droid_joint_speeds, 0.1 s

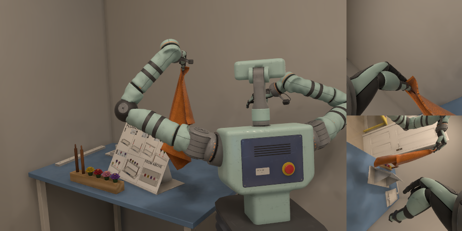R joints 85 84 -27 137 115 -70 25, 384 -117 405, 54 11 -84, 24 93 28, 38, tips 13 3 106, 13 72 105, 5 36 63. L joints 102 84 -19 112 120 -99 66, 408 210 600, 56 -22 -80, -71 37 -60, 0, tips 12 -35 106, 13 -48 107, 5 -38 52. Torso joints 221. Base. Camera -1205 565 746, 96 -18 -21, -19 -98 -2

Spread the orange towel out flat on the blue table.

[-0.09, -0.15, -0.06, 0.03, -0.24, -0.10, -0.54, 0.62, 0.001, 0.028, -0.003, 0.000, 0.000, 0.000, 0.000, 0.000, 0.000, -0.05, -0.31, -0.33, 0.62, -0.79, -0.05, 1.12, 1.00, 0.000, 0.000, 0.000, 0.000, 0.000, 0.000, 0.000, 0.000, 0.000, -0.003, 0.000, 0.000, 0.00]
